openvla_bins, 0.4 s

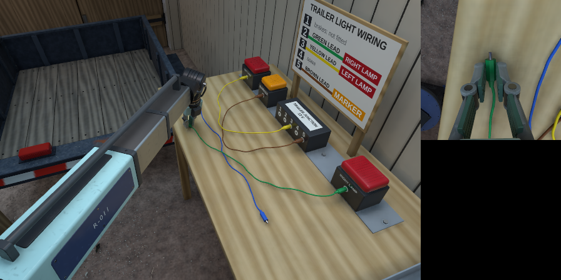R -86 -69 1135, -13 57 81, 80 -42 42, 13. Base. Camera 1592, -3 -73 -68

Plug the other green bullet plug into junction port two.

161 85 81 130 178 174 0 128 128 128
